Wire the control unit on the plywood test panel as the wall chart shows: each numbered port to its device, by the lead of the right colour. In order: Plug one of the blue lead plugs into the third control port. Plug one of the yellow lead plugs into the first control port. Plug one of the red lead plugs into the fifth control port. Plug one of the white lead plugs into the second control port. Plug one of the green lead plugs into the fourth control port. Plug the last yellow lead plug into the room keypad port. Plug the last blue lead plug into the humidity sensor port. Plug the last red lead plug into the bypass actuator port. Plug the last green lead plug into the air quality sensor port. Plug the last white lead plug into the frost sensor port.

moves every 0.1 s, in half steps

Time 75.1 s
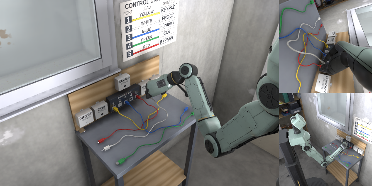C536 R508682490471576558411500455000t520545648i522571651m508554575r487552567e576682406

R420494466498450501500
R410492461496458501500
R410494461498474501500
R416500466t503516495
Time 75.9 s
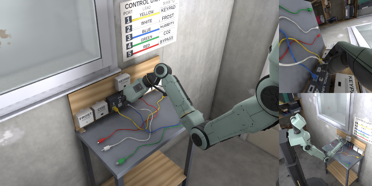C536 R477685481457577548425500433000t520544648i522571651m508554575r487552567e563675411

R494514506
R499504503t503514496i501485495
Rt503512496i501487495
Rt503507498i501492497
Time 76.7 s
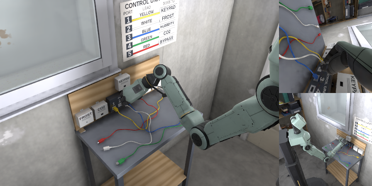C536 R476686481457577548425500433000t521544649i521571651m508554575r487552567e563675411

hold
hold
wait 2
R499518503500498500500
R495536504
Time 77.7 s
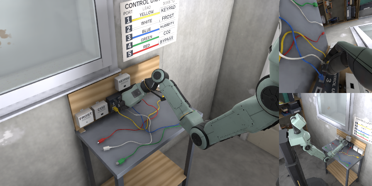C536 R474694483456577546427499431000t520544649i521571651m508554575r487552567e563675412

R493502509
R494500506
R494500506
R494498506
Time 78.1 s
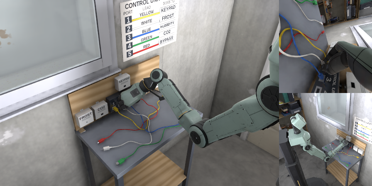C536 R473695485456577546427499431000t521544649i521571651m508554575r487552567e562674413

R494498508
R494500508t500509497i502490497
R496502506t500511496i502488496
Rt500509497i502490497
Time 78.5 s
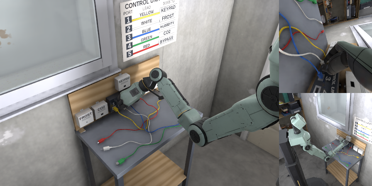C536 R472694486456577546427499431000t521544649i522571650m508554575r487552567e561673414

Rt500511497i502488496
Rt500513496i502487496
R499502503t500515495i502484495
R504502499t500517494i502483494
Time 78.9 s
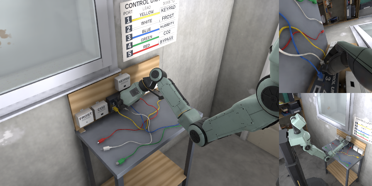C536 R473694486456577546427499431000t521544649i522570651m508554575r487552567e561673414

R508502493
R509502488t501514496i502485495
R509500488t501509498i502490497
R506498494t501507498i501492498
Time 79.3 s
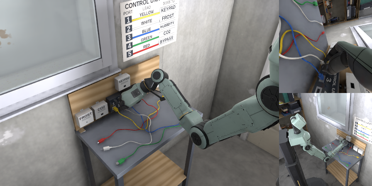C536 R474695484456577547427500431000t520544649i521571651m508554575r487552567e562675412

hold
hold
hold
hold
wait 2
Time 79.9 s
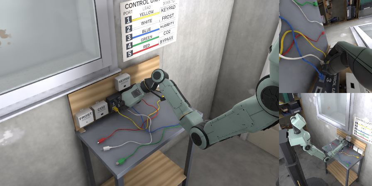C536 R474695484456577546427500431000t520543649i521571651m508554575r487552567e562675412

R496498501501506502500
R492496503501512502500
R493498505502510499500
R494500506
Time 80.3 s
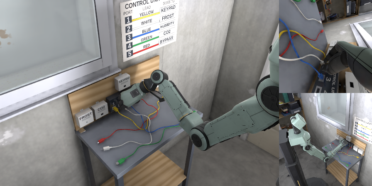C536 R474694484458576549424499436000t520543649i521571651m508554575r487552567e562676411

R494500506
R494500506
R494500506
R496500506
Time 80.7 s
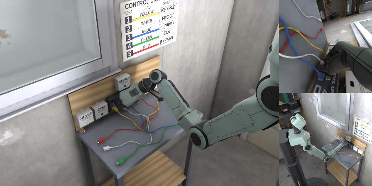C536 R472694486459576550423500436000t520544649i521571651m508554575r487552567e561675412

hold
Rt500510497i502490496
Rt500511497i502488496
Rt500513496i502487496
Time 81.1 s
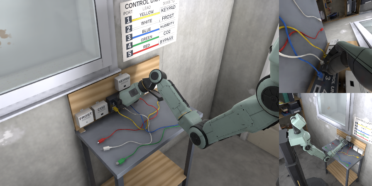C536 R472694486459576550423500436000t520544649i522571650m508554575r487552567e561675412

Rt501518494i503482494m500500501r500500501
R497500503t503529488i505472487m500499502r500499502
R496500506t504536483i507464482r500499501
R493502509t504536483m499500500
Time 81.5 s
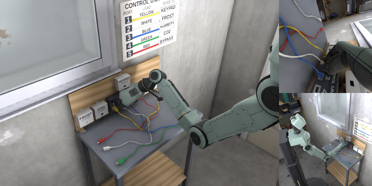C536 R472694487459576550423500436000t520545648i523570650m508553577r487551568e561674412

R491502512t504536483m500501499r500501499
R492502513
R492502513501500502500
R489504517
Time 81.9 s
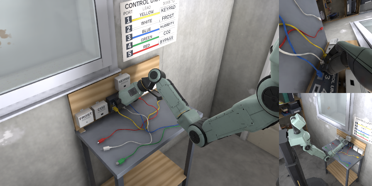C536 R471694488458576549423499436000t521545648i522570650m508554576r487552568e560673414

R490504520
hold
R494504513
hold
hold
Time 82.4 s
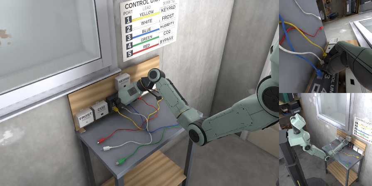C536 R470694488458576549423499436000t521545648i522570650m508554576r487552568e560673414

R498502507
R503502501
R504502499
R506502498t503527489i505472488
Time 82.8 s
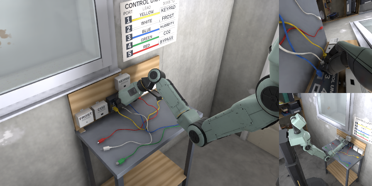C536 R470694488458576550423499436000t520545648i522570650m508554576r487552568e560673414

Rt502509497i502490497
R503500501t501500500i501500500
R501500502t501499500
R500500500t501499500i500500499
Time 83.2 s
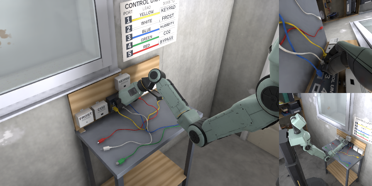C536 R471694488458576550423499436000t520544648i522573651m508554576r487552568e560673414

R500496500t501499500
R502494499t500497500i499502500
Rt500492500i499505500m500499503r500498503
Rt500494500i499505499m500499504r500497507
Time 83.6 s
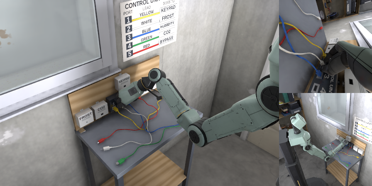C536 R471693488458576550423499436006t520540649i521575651m508554577r487551568e560673414

Rt499496500i499502499m500499509r500497508
Rm499500506r500499507
R501496497t500498500m499501505r500500505
R507476491t500498500m500500503
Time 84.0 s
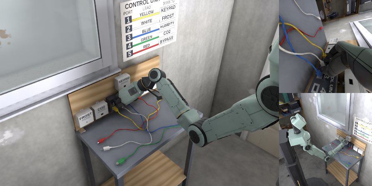C536 R471693488458576550423499436010t520536649i521578650m508553585r487549578e560673413

R520454485m500500503r500500502
R549442483500506500500
R577446484499514498500m500500502
R598466489499528498500
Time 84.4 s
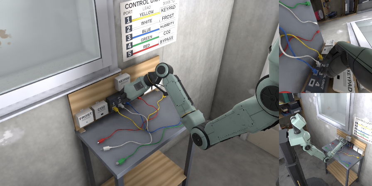C536 R481682484461576552420500440012t520534649i521578650m508553588r487549579e564676411

R607488497498542501500m500499502
R602500500498550501500
R594504503499554498500
R586506504499556498500
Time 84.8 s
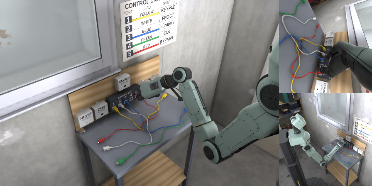C536 R502681484478576561406499467011t520535648i521577650m508552590r487549579e575684399

R582504503499556498500
R577504503501556497500
R578504505501556497500
R579502507499556498500
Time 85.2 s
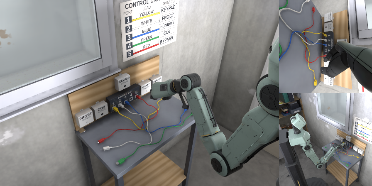C536 R523682485509577564401499514011t520534648i521577650m508552590r487549579e580688388

R579502507499556498500
R582504505501556497500
R587504506501556497500
R594504508501556497500
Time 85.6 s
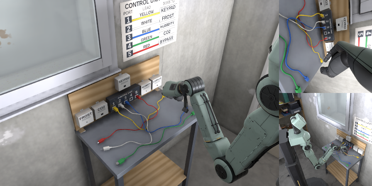C536 R543682485534577554415500553011t520535648i521577650m508552590r487549579e582689383

R600508507501552497500
R596520507499540498500
R582532505499528498500
R554546504501516497500
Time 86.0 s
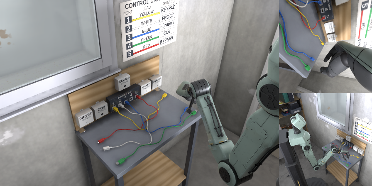C536 R564686486549577541436500577011t520535648i521577650m508552590r487549579e586690378

R528554501
R511548500
R503534501
R500518500
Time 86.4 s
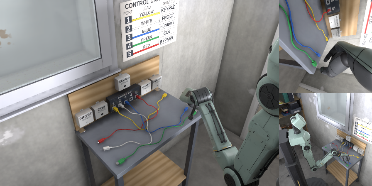C536 R568696486550577540438500578011t520534648i521577650m508552590r487549579e589691372

hold
hold
hold
hold
R502518499
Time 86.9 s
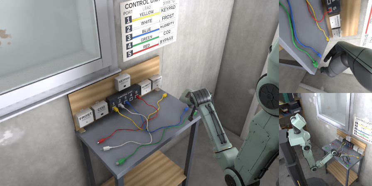C536 R568697486550576540437500578011t520535648i521577650m508552590r487549579e589691372

R502536499500498500500
R500540500
R501536502501498502500
R501528502
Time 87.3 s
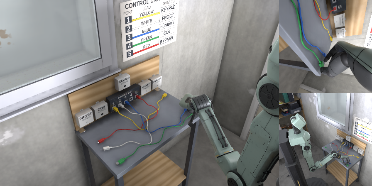C536 R568706487550577541437500577011t520534648i521577650m508552590r487549579e590691368

R502520499
R499510498
hold
R500502500t500503500i500499500
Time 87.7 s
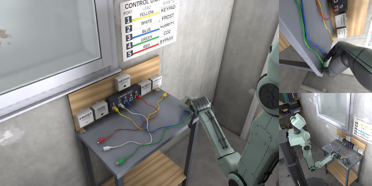C536 R568708486549577541436500577011t519534648i521577650m508552590r487549579e591691367

Rt501507499i501495499m500500497r500500498
Rt501512497i501489497m500499496r500500496
Rt501515496i502485496
Rm500500496r500500497
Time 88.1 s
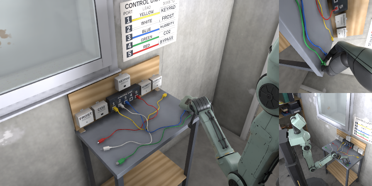C536 R568708486549577541436500577001t520542647i521572649m508551586r487549576e591691367

Rt501511497i502489497m500500496r500500497
Ri502488497m500500496r500500497
Rt502512496m500500496r500501497
R500498500i502487496m500500496r500501497
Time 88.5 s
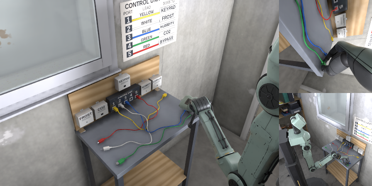C536 R568707486549577541436499577001t520542647i521572649m508552581r487549572e591691367

R503476501t502513496m500500496r500501497
R501446502500498500500t501510497i501489496m500501497r500501497
R491422499500482500500t501505499i501494498m500501498r500501497
R478412497499466498500i501495499m500502498r500501498
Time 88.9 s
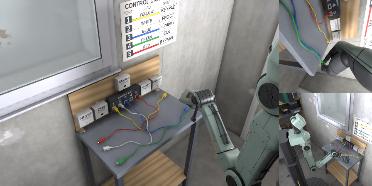C536 R566695486545577546429500571002t520541648i521572649m508553577r487551568e590691370

R460424499499454498500t501507498i501493498r500501499
R446450502498448501500t501509498i501491498
R441472501498446501500t501510497i501489497
R441484501500444500500t502512496i502488496
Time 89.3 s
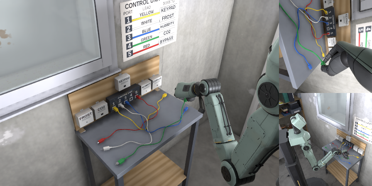C536 R555685487528577558410500543002t520542648i521572650m508554575r487552567e587690379

R442492503498444501500t502514496i502487495
R442496503499444503500
R443498505499444503500i502486496
R444498505498446501500
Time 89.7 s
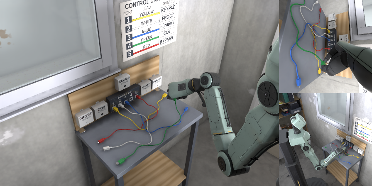C536 R540684488498577564400501496002t520542648i521572650m508554575r487552568e586688388

R443496505498446501500
R439496507499444503500
R435496508499444503500
R429496508498446501500
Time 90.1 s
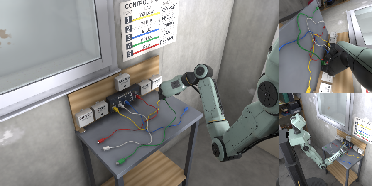C536 R527683489475577559408500461002t520542648i521572650m508554575r487552568e583684402

R414494509498448501500
R401494509498454501500
R400496510500474500500
R408500509
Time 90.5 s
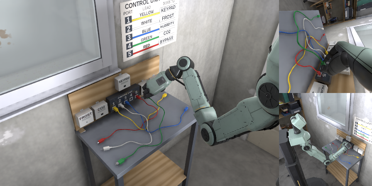C536 R503682491458577548425501434002t520542648i521572650m508554575r487552568e574676416

R425508509
R443516512
R463522515
R481524513
